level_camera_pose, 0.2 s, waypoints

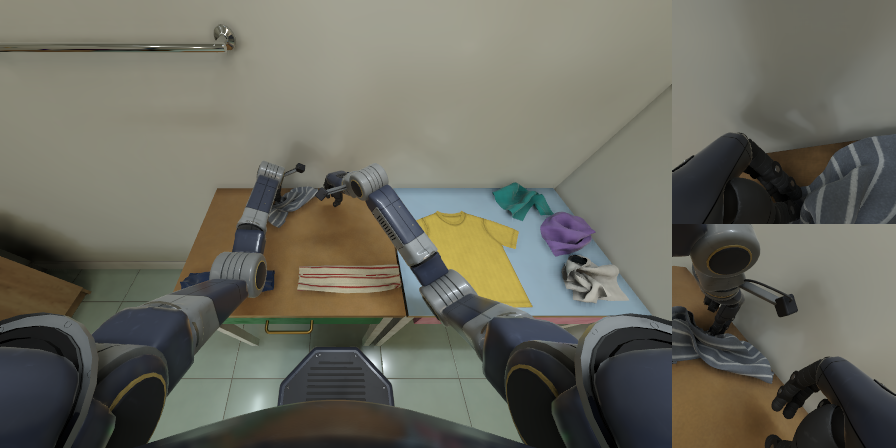R -10 545 487, -12 99 10, -40 -14 91, 22, tips 15 28 124, 24 65 126, 6 66 126, -10 41 66, -21 39 60. L -229 651 592, 1 100 -1, 50 -1 -87, 0, tips 14 -37 126, 24 -50 126, 6 -51 126, -10 -41 57, -22 -42 51. Base. Head 0 54. Camera 1447, 0 82 58, 100 0 0
R497636372488599510460486591022t500500500i500500500m500500500r500500500l500500500 L443663398501600499550499413000t500500500i500500500m500500500r500500500l500500500 B500500500 E500500

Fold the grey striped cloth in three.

R498636372488599510460486591023 L442664397501600499550498414000t501484495i498506497m500507497r500498499 E499500
